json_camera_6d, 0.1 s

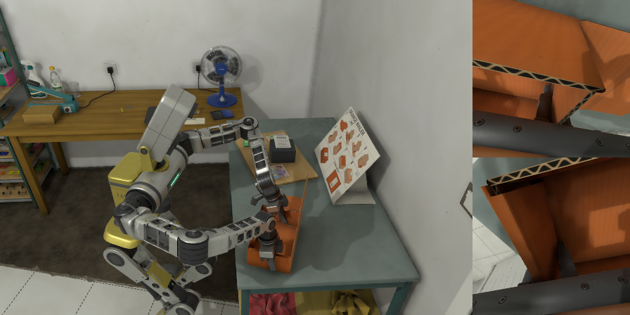R 137 389 1345, 19 83 52, 27 -55 79, 21. L 201 258 1528, 41 80 44, 27 -56 78, 3. Base. Camera 1131, 0 -81 -59
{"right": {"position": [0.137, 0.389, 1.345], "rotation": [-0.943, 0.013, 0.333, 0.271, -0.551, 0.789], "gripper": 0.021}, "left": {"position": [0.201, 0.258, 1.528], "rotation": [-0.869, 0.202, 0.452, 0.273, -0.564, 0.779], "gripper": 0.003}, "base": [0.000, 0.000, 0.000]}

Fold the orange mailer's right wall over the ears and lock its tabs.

{"right": {"position": [0.137, 0.394, 1.345], "rotation": [-0.944, 0.015, 0.328, 0.272, -0.524, 0.807], "gripper": 0.000}, "left": {"position": [0.201, 0.262, 1.531], "rotation": [-0.862, 0.210, 0.461, 0.278, -0.565, 0.777], "gripper": 0.000}, "base": [0.000, 0.000, 0.000]}
